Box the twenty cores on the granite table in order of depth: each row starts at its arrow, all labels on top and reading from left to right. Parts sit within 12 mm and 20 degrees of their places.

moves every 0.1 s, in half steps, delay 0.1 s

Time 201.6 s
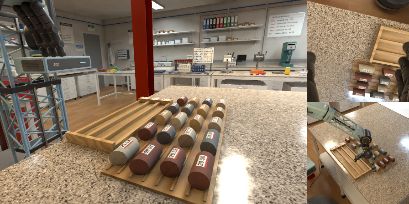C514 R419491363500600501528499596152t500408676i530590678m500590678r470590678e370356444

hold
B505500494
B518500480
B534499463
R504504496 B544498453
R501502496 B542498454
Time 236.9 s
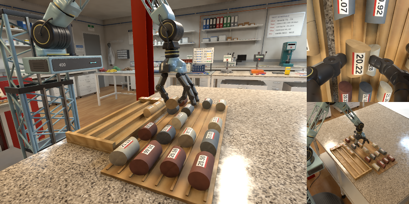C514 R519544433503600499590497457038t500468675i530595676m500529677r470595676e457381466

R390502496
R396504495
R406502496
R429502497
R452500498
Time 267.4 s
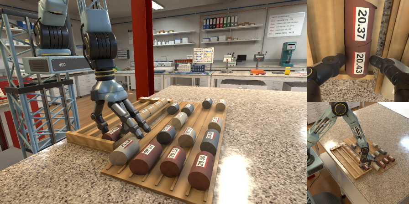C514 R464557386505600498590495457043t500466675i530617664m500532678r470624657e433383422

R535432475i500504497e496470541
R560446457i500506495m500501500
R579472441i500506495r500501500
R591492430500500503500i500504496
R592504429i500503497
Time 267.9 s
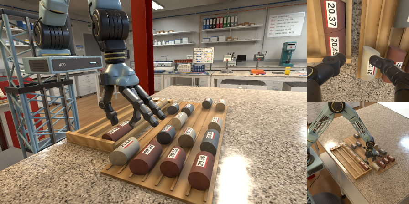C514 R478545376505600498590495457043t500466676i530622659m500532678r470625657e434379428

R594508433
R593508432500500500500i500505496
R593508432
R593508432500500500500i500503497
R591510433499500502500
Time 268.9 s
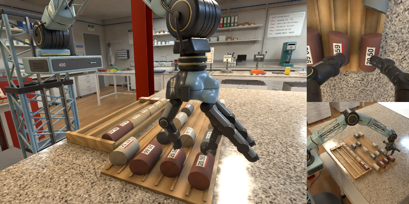C514 R524549343501600500590499457044t500466676i530625657m500533678r470625657e457415415

R519500484
R507500495
R501500498
R500500500500500500500
hold
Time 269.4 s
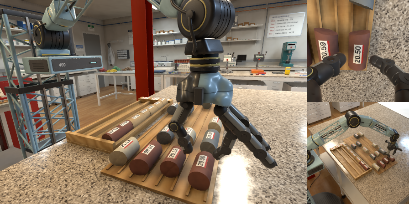C514 R528550340502600499590498457044t500466676i530625657m500533678r470625657e459421413

hold
R501512498t500498499m500501500
R504526498
R504540498t500498500
R503542500
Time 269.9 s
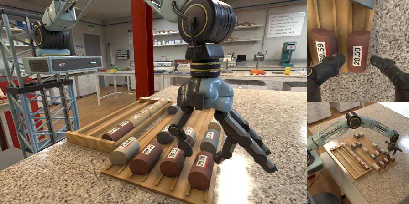C514 R528553339502600499590498457045t500464676i530625657m500533678r470625657e459423412

R500534500
R500522500
R500512500
R500504500
hold
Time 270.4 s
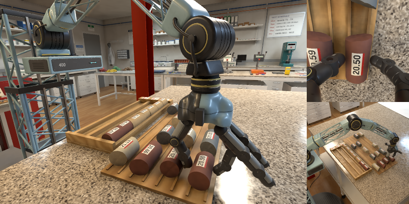C514 R528559339502600499590498457047t500464676i530625657m500533678r470625657e461428411

hold
Rt500504500m500497500
Rt500505500m500496500
Rt500502500m500496500
Rm500499500
Rt500511497i500496503m500485496r500497503
Rt500521493i500493506m500470489r500493506
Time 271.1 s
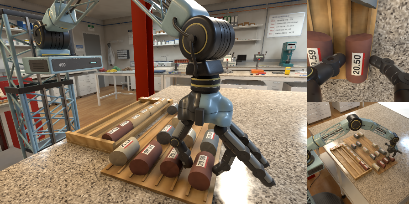C514 R528559339502600499590498457043t500465676i530625657m500532678r470625657e461428411

Rt500528490i500493506m500461483r500493506
Ri500492506r500492506
R500494500t500528490i500492506m500461483r500492506
R500486500i500492506r500492506
R499470502t500527490i500492505r500492505
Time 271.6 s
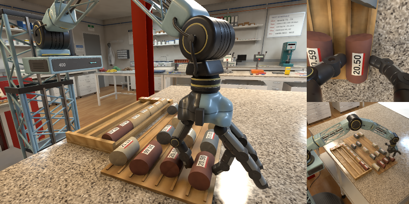C514 R528559339502600499590498457039t500468675i530613666m500530677r470614666e461428411

R499448504i500492505r500492505
R495428522i500492505r500492505
R487422552500498500500i500492505r500492505
R479436582502490501500i500492504r500493504e489408556
R478460602502476501500
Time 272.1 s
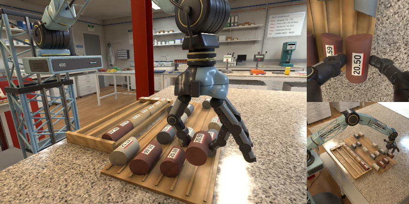C514 R527545346502600499591497458039t500468675i530602673m500530677r470602673e458416416

R476484611502464501500
R473494611500452503500i500496501r500498501
R473498608500444503500
R477500607502436501500
R477502604502428501500
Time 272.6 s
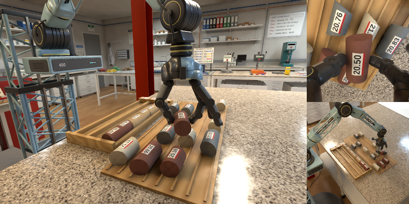C514 R520542374502600499600498496039t500468675i530594676m500530677r470598675e453397428

R475500600500424503500
R476498598500422503500
R479498595500420503500
R479500592502418501500
R479500592502418501500
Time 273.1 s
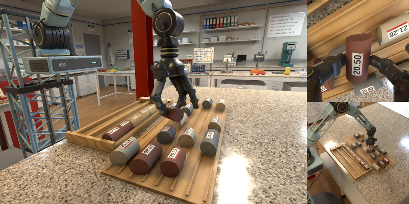C514 R514543399501600500579499561039t500468675i530594676m500530677r470598675e447387433

R479500592502418501500
R479500592500416503500
R479500592500416503500
R479498592500418500500
R478500594500420500500
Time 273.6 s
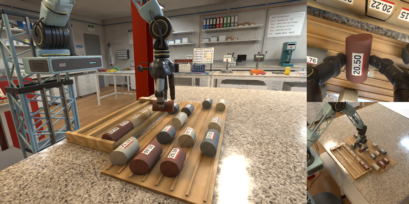C514 R509543422500600500515500599039t500468675i530594676m500530677r470598675e442381436

R478500594500420500500
R481500597500420500500
R478500600500422500500
R475500603502426501500e505488528
R474500604502430501500e507488532
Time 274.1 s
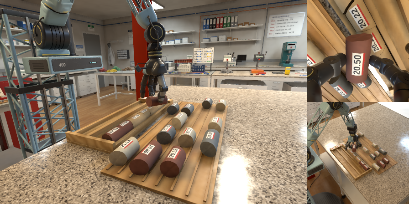C514 R503544447501600499447501585039t500468675i530594676m500530677r470598675e441377440

R474500607500438500500e510490535
R475500610500446500500e512492539
R476500608500456500500e515492547
R476500605502468501500e515492553
R479500590503480500500e512496547
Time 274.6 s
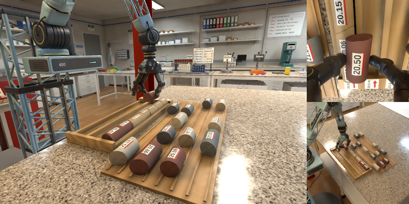C514 R496545474501600499413501549039t500468675i530594676m500530677r470598675e444375451

R484498565e507496538
R490498536500498500500e504498520
Re502500507
R500498503
hold
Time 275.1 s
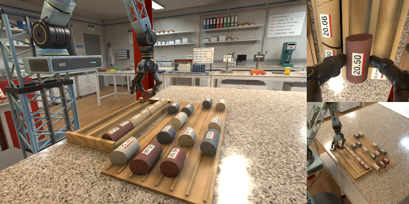C514 R493545486501600499410501543039t500468675i530594676m500530677r470598675e446373460

hold
R499510502
R500526503501498498500
R500540506
R502544507
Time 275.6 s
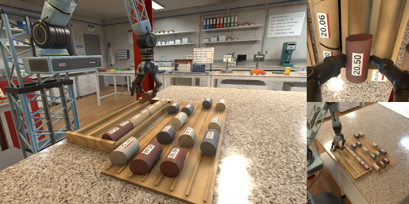C514 R493549487502600500410501543039t500468675i530594676m500530677r470598675e448375460

R503540508498500499500
R502532507
R502522504
R500516503
hold
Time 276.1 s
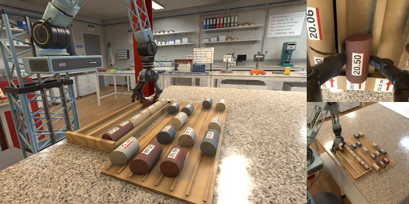C514 R494558488502600499410502543039t500468675i530594676m500530677r470598675e457381466

R499500502
hold
hold
hold
hold
R498500499t500514496m500479493
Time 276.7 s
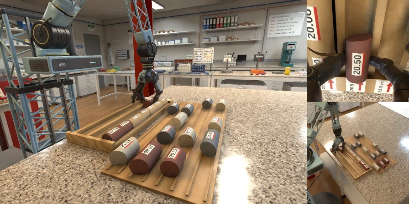C514 R494559488502600499410502543039t500468675i530594676m500530677r470598675e458382467

Rt500499500m500499500
R500490500m500501500
R500474500
R501452490t500500499
R503434471500502500500t500499500i500507497m500501500r500506497
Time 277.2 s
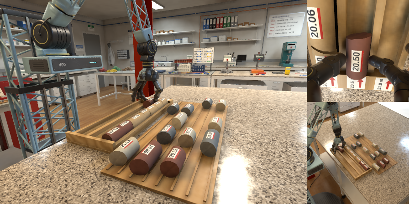C514 R494556488502600499410502543041t500466676i530594676m500531678r470598675e456380466

R507436443500508500500i500515492r500515491
R510456414502518501500i500522488m500501500r500520487
R513480395502532501500i500518489r500518487
R514496388502546501500i500513491r500512491
R513502390500556500500i500510492r500508494
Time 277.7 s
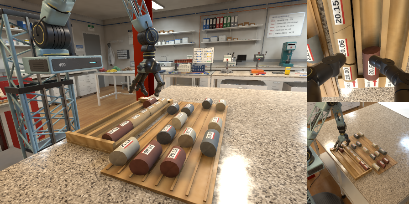C514 R496544469502600499418502557043t500466676i530616664m500532678r470618663e443374451

R514504394500564500500
R515504397500572500500i500505496r500502498
R512504400502576501500r500502498
R511504404500578500500
R510504406500580500500r500503497
